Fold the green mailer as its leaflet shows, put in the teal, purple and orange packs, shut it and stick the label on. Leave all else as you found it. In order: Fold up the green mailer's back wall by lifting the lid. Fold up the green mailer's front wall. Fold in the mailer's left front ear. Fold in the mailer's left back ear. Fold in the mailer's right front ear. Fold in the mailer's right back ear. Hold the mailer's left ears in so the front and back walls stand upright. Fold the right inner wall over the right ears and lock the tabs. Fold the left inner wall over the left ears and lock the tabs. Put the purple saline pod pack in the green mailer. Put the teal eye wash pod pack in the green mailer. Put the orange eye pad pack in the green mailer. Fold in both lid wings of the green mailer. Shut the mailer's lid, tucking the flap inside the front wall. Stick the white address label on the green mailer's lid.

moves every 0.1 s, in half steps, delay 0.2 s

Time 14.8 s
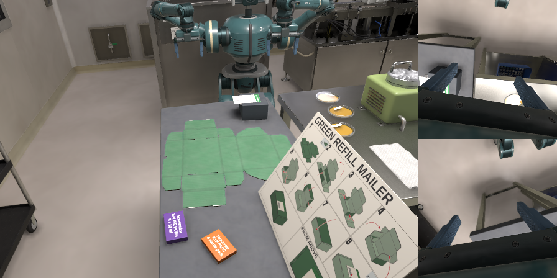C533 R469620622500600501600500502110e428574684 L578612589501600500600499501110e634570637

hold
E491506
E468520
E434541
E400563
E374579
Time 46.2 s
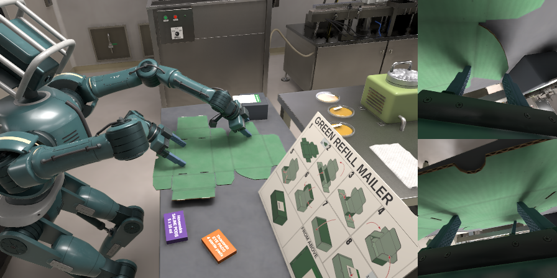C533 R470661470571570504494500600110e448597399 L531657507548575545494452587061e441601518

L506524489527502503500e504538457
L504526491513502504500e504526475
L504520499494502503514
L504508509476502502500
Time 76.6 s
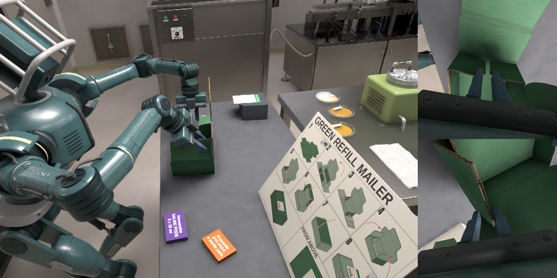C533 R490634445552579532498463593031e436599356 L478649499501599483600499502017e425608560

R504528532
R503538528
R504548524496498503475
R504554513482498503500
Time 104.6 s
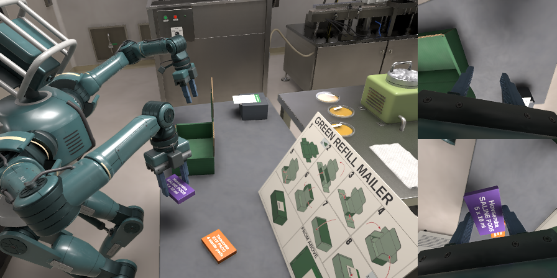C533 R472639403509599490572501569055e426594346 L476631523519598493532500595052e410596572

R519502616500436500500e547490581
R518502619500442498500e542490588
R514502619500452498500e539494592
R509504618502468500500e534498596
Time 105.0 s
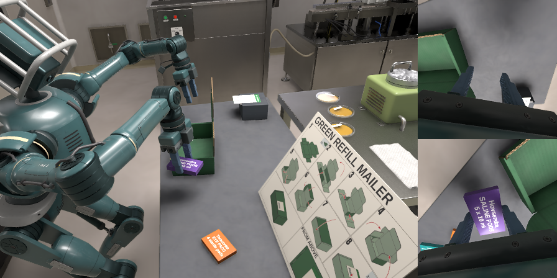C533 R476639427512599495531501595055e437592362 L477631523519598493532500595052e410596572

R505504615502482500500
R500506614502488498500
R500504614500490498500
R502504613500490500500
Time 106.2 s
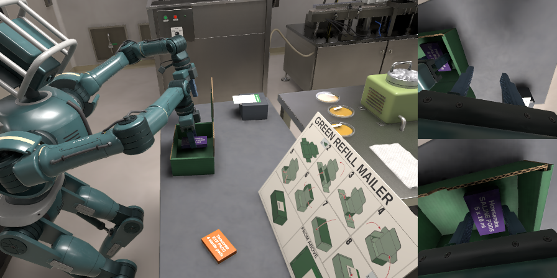C533 R478659481513599500498500600055e448601409 L477631523519598493532500595052e410596572

R500502500
hold
R500482500500504500500
R500442500500510498500
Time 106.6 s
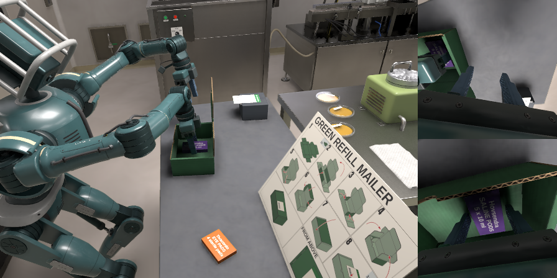C533 R478662481513599500498500600068e448603409 L476631523519598493532500595052e410596572

R500412490499516496512
R500412465499520496500
R499434439499522496500
R498462413499522496500e494466422
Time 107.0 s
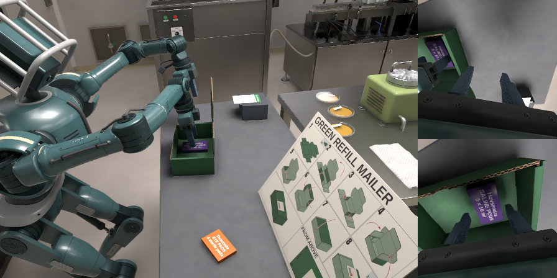C533 R478649479515599498506501600073e447595407 L476631523519598493532500595052e410596572

R498482399500520498500
R499488392500518498500
R499488392500518498500
R499490394500520498500
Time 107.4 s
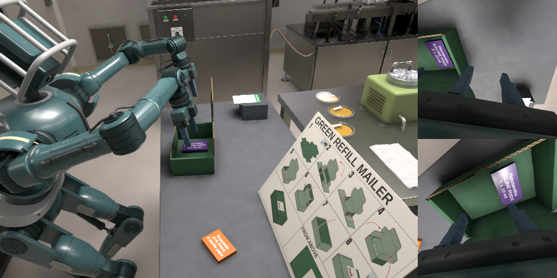C533 R478642463517598496520501598080e446590394 L476631523519598493532500595052e410596572

R503490392500526498500
R506490389500540498500
R508492389502554500500
R511496392502564500500
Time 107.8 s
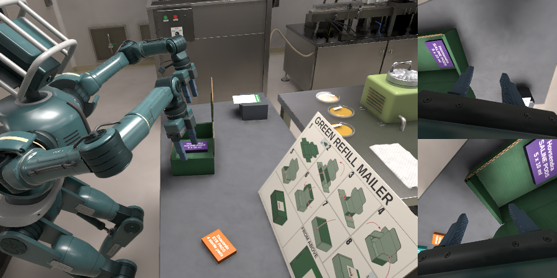C533 R478639438519598493538500592080e440590369 L477631523519598493532500595052e410596572

R514498396502566502500e470498447
R516496397502566502500
R516496397502568500500
R518500397502568500500
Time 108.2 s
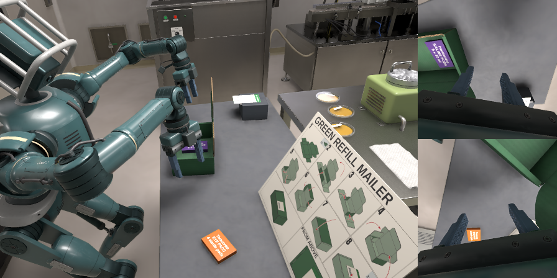C533 R480638417514598487571499570080e435590359 L477631523519598493532500595052e410596572

R520500399502566500500
R520500397502566502500
R520502397502566500500
R520502397502566500500
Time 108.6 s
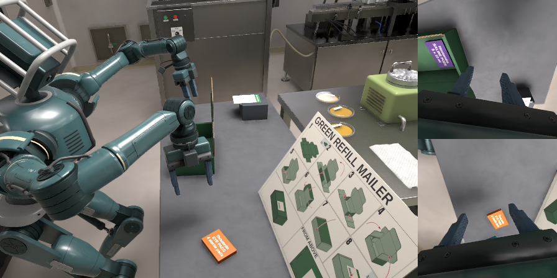C533 R484638395507598484596498527080e429592350 L476631523519598493532500595052e410596572

R520500399502566500500e482504481
R520500399502566500500e487504486
R520500399502566500500e490504490
R520502397502566500500
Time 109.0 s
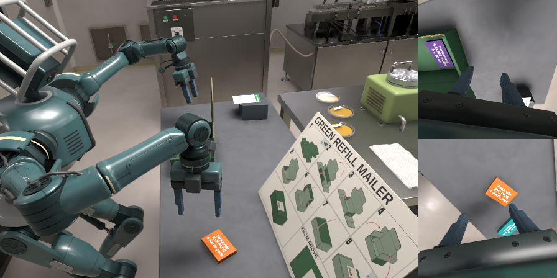C533 R488639373498599484598499478080e425594344 L476631523519598493532500595052e410596572

R520504397502564500500
R520514397502560500500
R521530401502546500500
R518554411500524500500
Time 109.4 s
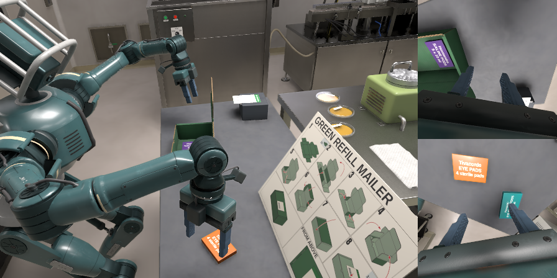C533 R492639351491599489576500435080e424596343 L476631523519598493532500595052e410596572

R514560434498508498500
R508538466498500498500
hold
hold
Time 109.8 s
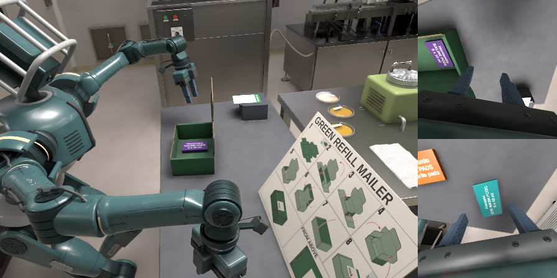C533 R495649333488599492559501419080e427600344 L477631523519598493532500595052e410596572

hold
hold
R496536503
R492570503
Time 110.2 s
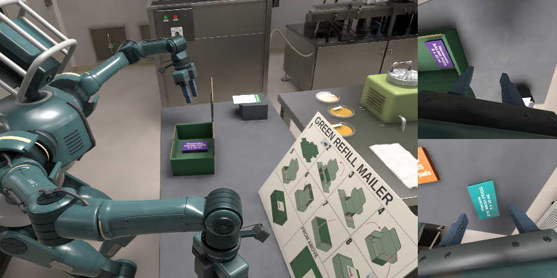C533 R495650332488599491560500420080e427601344 L476631523519598493532500595052e410596572

R494570501
R498544500502500500471
R500518502
R500506500
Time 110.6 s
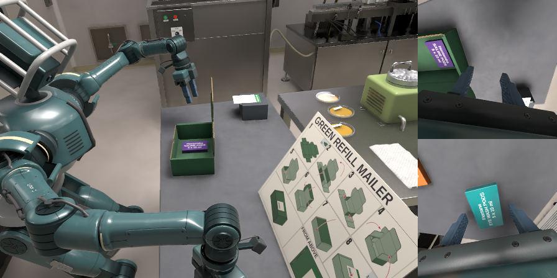C533 R494660332488599491560500420080e426605342 L477631522519598493532500595052e410596572

hold
hold
hold
R500492502500498500500
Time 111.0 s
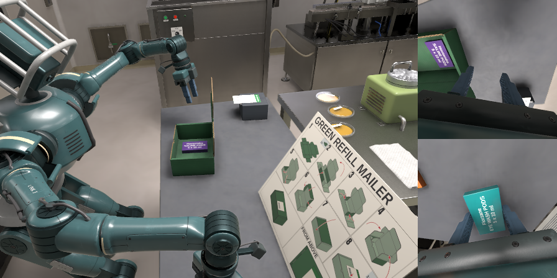C533 R494663332488599492560500420055e425606342 L476631523519598493532500595052e410596572

R499456508500490500500
R497416517498480500500
R494402532498462500500
R490414547500446500500e487460498
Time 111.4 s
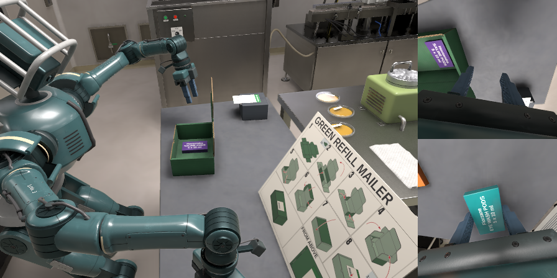C533 R494660333489599492562500421055e425605342 L477631523519598493532500595052e410596572

R487438563500438502500e485468497
R486458580500436502500e489476498
R485478596500436502500
R481492609500438500500
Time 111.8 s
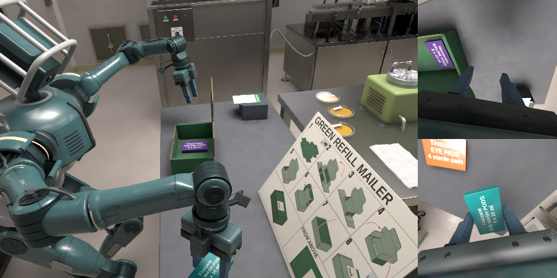C533 R493642342493599488585500448055e423597341 L476631523519598493532500595052e410596572

R480500613500438500500
R480502613500436502500
R482502615500436502500
R482502613500438500500
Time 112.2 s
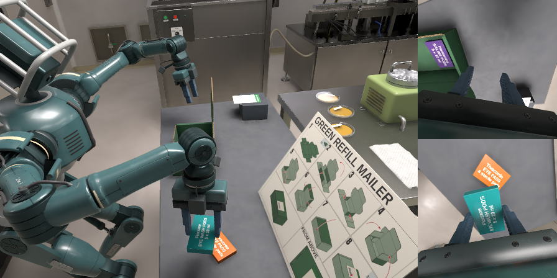C533 R489639364499599485600500492055e422595341 L476631523519598493532500595052e410596572

R482500613502438500500e524486530
R480500613500438502500
R482500613500436502500
R482502613500436502500
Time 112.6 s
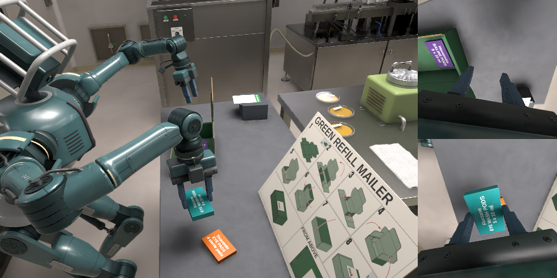C533 R485639391506599487590500544055e428592348 L476631523519598493532500595052e410596572

R482502613500438500500
R482500613500438500500
R482500613500436500500e531488559
R484500613502438500500
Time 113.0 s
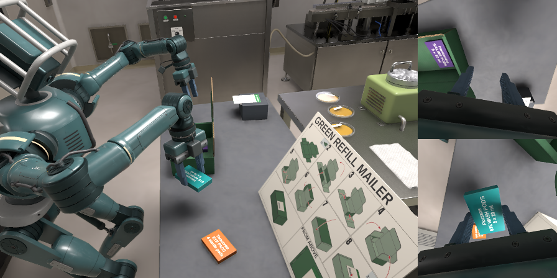C533 R482639413510599490565501576055e434592356 L477631523519598493532500595052e410596572

R488502614500444500500
R494508615500450500500
R500510612500454500500
R503514605502462500500
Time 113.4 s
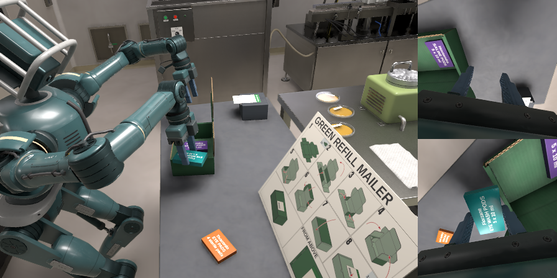C533 R478639440513599496521501598055e442590375 L476631523519598493532500595052e410596572

R501542575500478500500
R502570544500492500500e512526534
R501588518
R501584506
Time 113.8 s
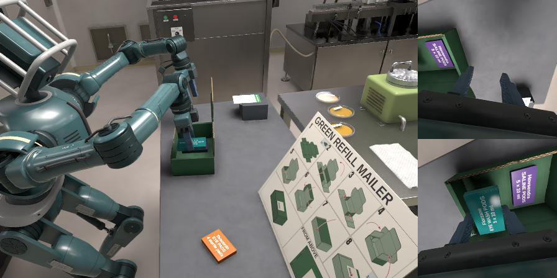C533 R478644458513599500498501600055e446593388 L476631523519598493532500595052e410596572

R500562500
R500534500502500500513
R500512500
hold
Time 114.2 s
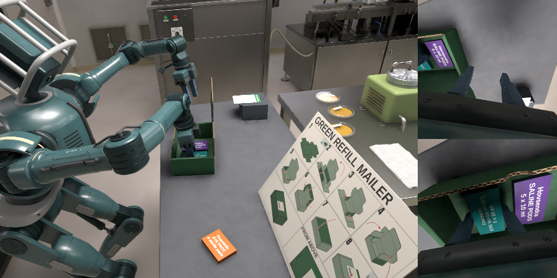C533 R478661461513599500498500600055e448600389 L477631523519598493532500595052e410596572

hold
R500492500
R500454500500504498500
R499416496499510496511
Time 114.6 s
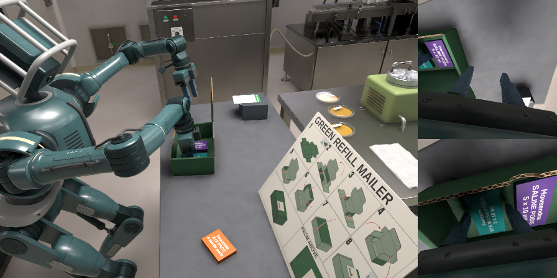C533 R478662461513599501498500600068e448600389 L476631523519598493532500595052e410596572

R499406474499512494500
R498422445499514494500
R497448417499514494500
R496468401499514496500
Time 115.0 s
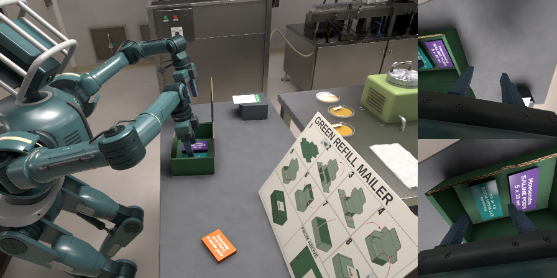C533 R478646457517599499504500600079e445592384 L476631523519598493532500595052e410596572

R500480388500520498500
R505486383502528500500e461496409
R512490376502538502500
R518494373501546504500
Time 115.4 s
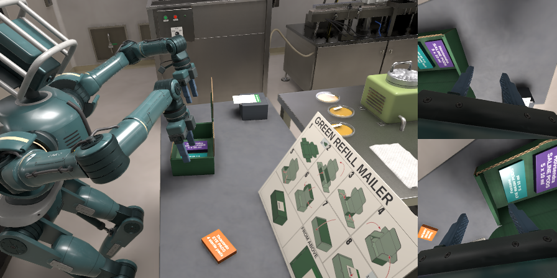C533 R478640439519598497515500599079e441590370 L476631523519598493532500595052e410596572

R527498371501552504500
R536498374501552504500
R545500376503552504500
R551504379503552504500e479508471
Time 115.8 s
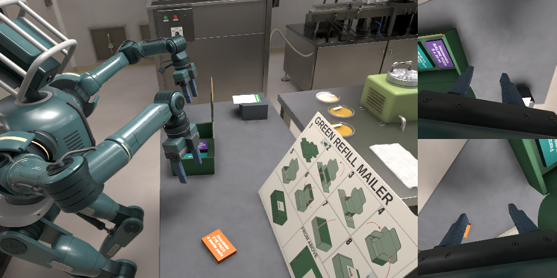C533 R483638408515599492550499587079e430593351 L476631523519598493532500595052e410596572

R556508382500550502500
R555516386500544502500
R544548409500528502500
R531570435500512500500
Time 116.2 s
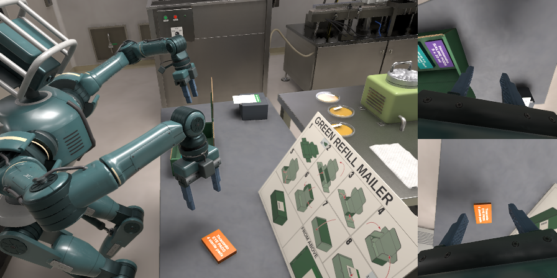C533 R492639386510599489576500566079e427594347 L476631523519598493532500595052e410596572

R516552467
R506518491
hold
R500500502
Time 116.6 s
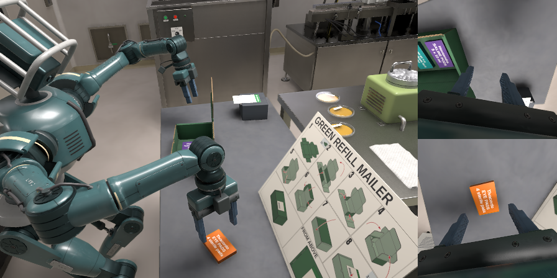C533 R499650371507599489584501555079e427600345 L477631523519598493532500595052e410596572

R500506500500502500500
R496538501
R492568503
R494566501
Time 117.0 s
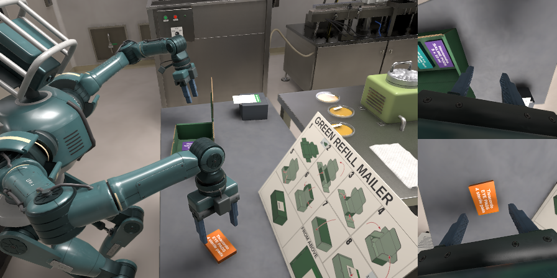C533 R499650371507599488584500554079e427600345 L476631523519598493532500595052e410596572

R498542500500500500471
R500518502
R500506502
hold
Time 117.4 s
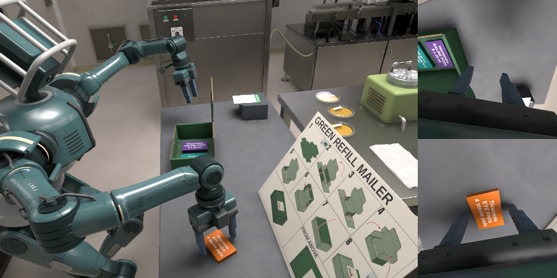C533 R498663371507599488584501554072e427605343 L476631523519598493532500595052e410596572

hold
hold
R498492500500498500500
R497454505500494500496
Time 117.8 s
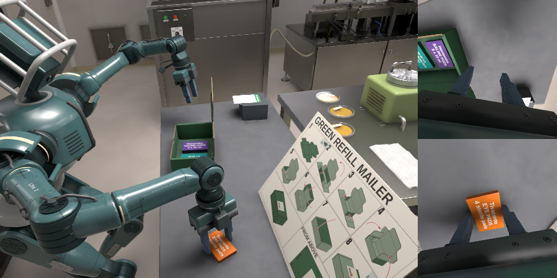C533 R498663371507599488584501554053e427605343 L476631523519598493532500595052e410596572

R496412511500488500500e492460503
R490394524500476500500
R481404542500464500500
R467434573500456500500
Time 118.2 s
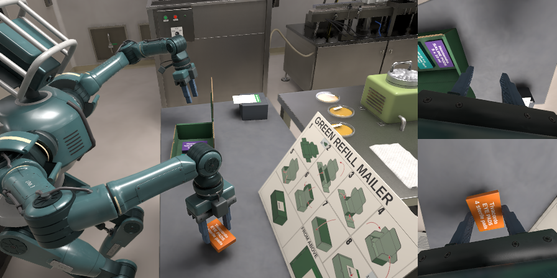C533 R497651373508599489580500560053e426601344 L476631523519598493532500595052e410596572

R454464602498454500500
R447486620498456502500
R447496623500458502500
R454502626500458502500e530484543
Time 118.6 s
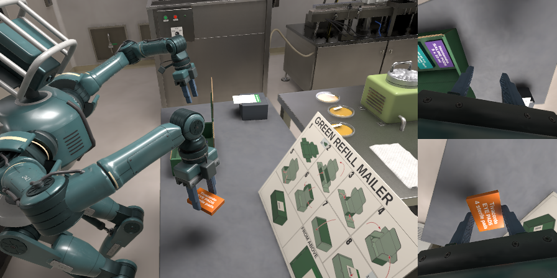C533 R489638390511599491557501582053e426595346 L476631523519598493532500595052e410596572

R462502629500458500500e537482556
R473504631500458500500e541484568
R481506631502460502500e543490578
R488506626502466502500e542492586
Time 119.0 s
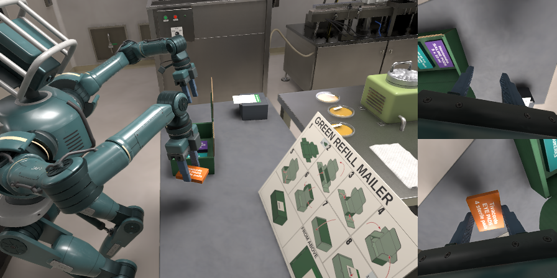C533 R480638417513599495530501595053e433592355 L476631523519598493532500595052e410596572

R492506623500472500500
R497506616500480498500
R500508612500486498500
R502508609502488500500
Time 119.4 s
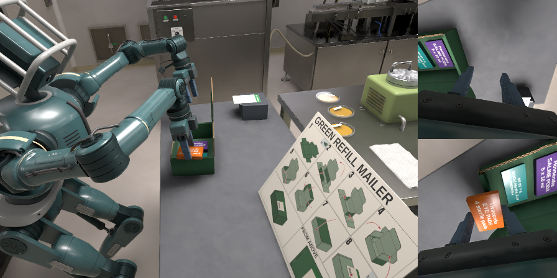C533 R478640444513599498506501600053e442590373 L476631523519598493532500595052e410596572

R503512605502490500500
R502532579
R502554546
R503570518
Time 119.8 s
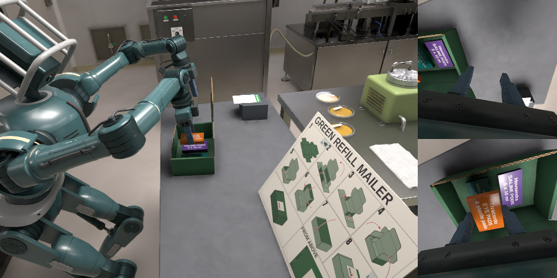C533 R478642467513599500498500600053e446591394 L476631523519598493532500595052e410596572

R501570506
R500552500e504518499
R500530498500498500514
R500512498
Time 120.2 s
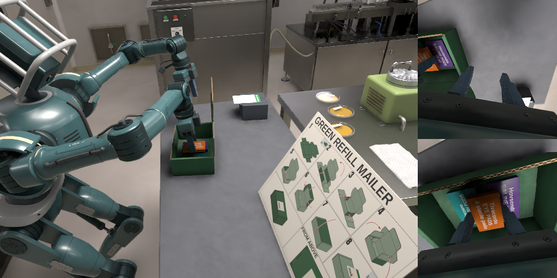C533 R478657471514599500498500600053e448598399 L477631523519598493532500595052e410596572

hold
hold
R500492500 L502500500500500498504
R498458498 L509500494499506496500
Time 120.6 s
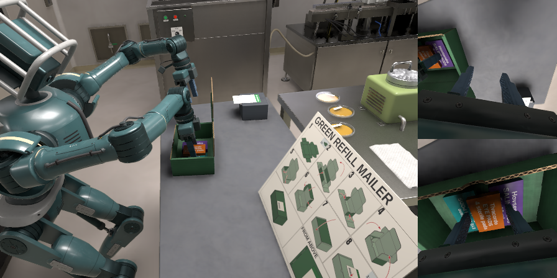C533 R478659471514599500498500600067e448598399 L476631523519598493532500595052e410596572

R495424493502498498489 L518500487497512494500
R495418470504488491500 L523500484495514493500
R498434445507478484500 L525498483495514493500
R502452424511470480500 L525498483495514493500
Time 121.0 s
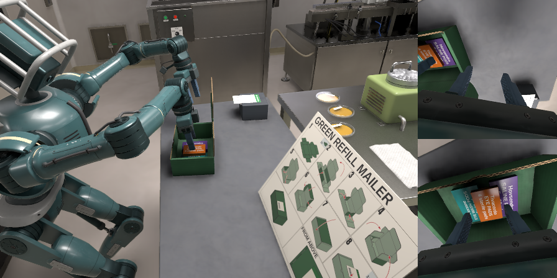C533 R478648470515599501496499600059e447594398 L479631521522597490538501593056e410596572

R505464414512464477500 L525500481495514493500
R506470409512462475500 L523500484493514493500
R511470413511462474500 L523498484493516493500
R528474422511462474500 L523498484495516493500
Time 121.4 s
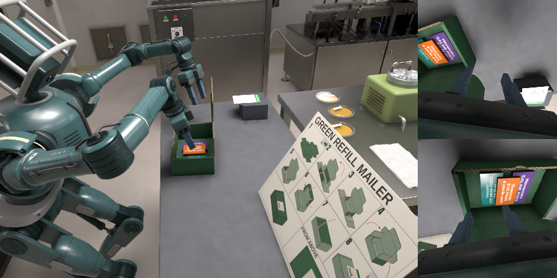C533 R479637451531594517469493595056e441592370 L485631517526595483548503587056e413598570

R551476432513460473500 L525500483495514493500e509500492
R571480442513460473500 L525500483495514493500
R578484457512464475500e476528460 L525500481495512493500
R567492498505478485500 L530500466497508494500
